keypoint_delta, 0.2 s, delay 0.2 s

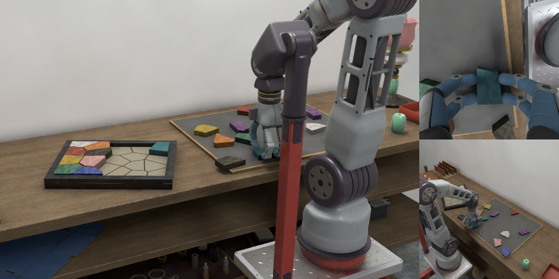R 158 605 1373, 1 100 0, 28 0 -96, 33, tips 19 -26 131, 18 23 131, -18 29 131, -18 -29 131. Camera 620, 0 38 93, 100 -1 0

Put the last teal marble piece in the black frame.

R500500500505500483495500517t500509496i500482491m500483493r500518493
